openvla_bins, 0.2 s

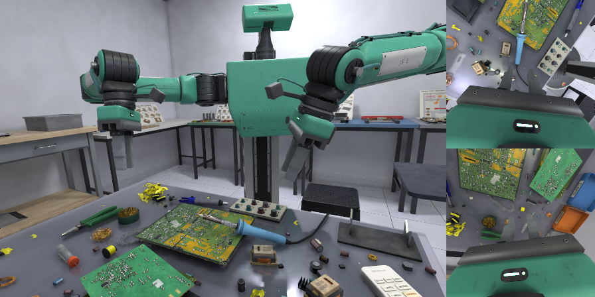R -219 34 499, 6 100 4, -1 4 -100, 26. L 137 45 465, -28 90 33, 10 -32 94, 31. Base. Camera 333, -5 -98 -21

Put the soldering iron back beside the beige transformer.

done
